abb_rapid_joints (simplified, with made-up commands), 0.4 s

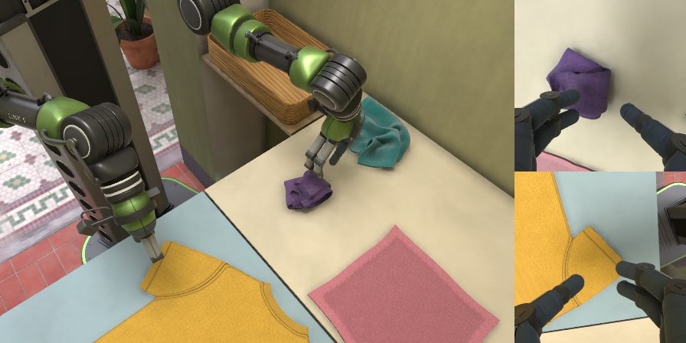R joints -7 -30 128 -23 -64 -144, 332 -228 112, 1 -1 -100, -91 42 -1, 33, tips 0 -26 146, 12 24 146, -12 24 147. L joints -13 7 90 -26 -96 -95, 502 134 73, -6 -24 -97, 25 93 -25, 42, tips 0 30 145, 12 -29 146, -12 -29 146. Torso joints 746. Base. Camera 683 -412 776, -33 51 -79, 84 54 0
T_ROB_R: MoveAbsJ [-7.4,-30.4,127.9,-22.8,-63.7,-144.0], v10, fine, tool0;
T_ROB_R: g_MoveTo 32.7;
T_ROB_R: Set_thumb [0.0,-25.5,145.6];
T_ROB_R: Set_index [11.5,24.3,146.4];
T_ROB_R: Set_middle [-11.5,24.3,146.6];
T_ROB_L: MoveAbsJ [-13.5,7.3,89.8,-25.8,-95.5,-94.6], v10, fine, tool0;
T_ROB_L: g_MoveTo 41.7;
T_ROB_L: Set_thumb [0.0,29.7,145.3];
T_ROB_L: Set_index [11.5,-29.2,146.2];
T_ROB_L: Set_middle [-11.5,-29.2,146.3];
Set_torso [745.6];
Set_base [0.0,0.0,0.0];

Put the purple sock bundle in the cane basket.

T_ROB_R: g_MoveTo 32.8;
T_ROB_R: Set_thumb [0.0,-25.1,145.5];
T_ROB_R: Set_index [11.5,24.2,146.3];
T_ROB_R: Set_middle [-11.5,24.5,146.5];
T_ROB_L: MoveAbsJ [-14.2,7.5,88.2,-26.1,-94.6,-93.4], v20, fine, tool0;
T_ROB_L: g_MoveTo 43.1;
T_ROB_L: Set_thumb [0.0,31.2,145.3];
T_ROB_L: Set_index [11.5,-29.3,146.2];
T_ROB_L: Set_middle [-11.5,-29.3,146.3];
Set_base [0.0,-0.2,0.0];
